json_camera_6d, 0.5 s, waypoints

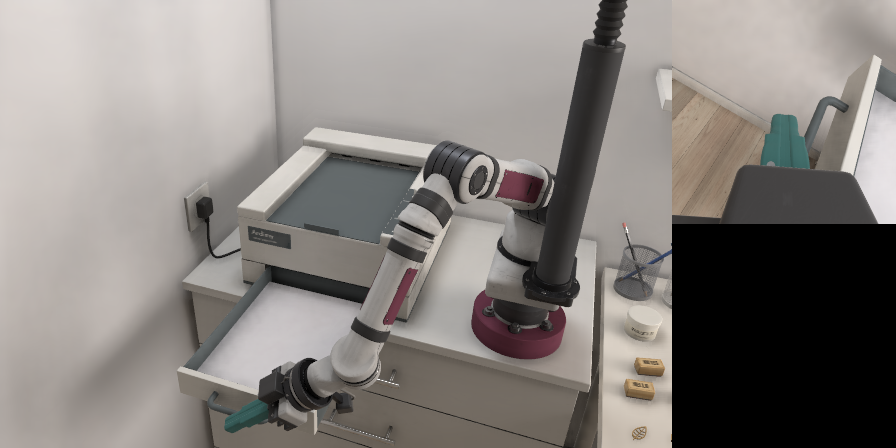R -153 298 918, -74 48 47, -1 -71 71, 0. Camera 779, 0 -86 -51
{"arm": {"position": [-0.153, 0.298, 0.918], "rotation": [-0.678, -0.517, -0.523, -0.008, -0.705, 0.709], "gripper": 0.000}}

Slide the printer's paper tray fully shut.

{"arm": {"position": [-0.154, 0.309, 0.925], "rotation": [-0.678, -0.542, -0.496, 0.015, -0.685, 0.728], "gripper": 0.000}}
